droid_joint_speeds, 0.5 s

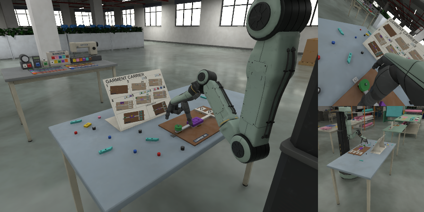R joints 12 -6 133 23 -96 -32, 462 13 938, 0 0 -100, 88 48 0, 80, tips 19 -13 148, 20 121 149, 8 53 90, -13 48 79. Torso joints 691. Base. Camera -221 556 1387, 78 -49 -40, -53 -85 0

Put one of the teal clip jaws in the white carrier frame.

[-0.68, -0.04, -0.04, -0.50, 0.32, 0.71, 0.56, 0.000, 0.037, 0.001, 0.000, -0.033, -0.009, 0.000, 0.000, 0.000, 0.000, 0.000, 0.000, 0.000, 0.000, 0.000, 0.000]
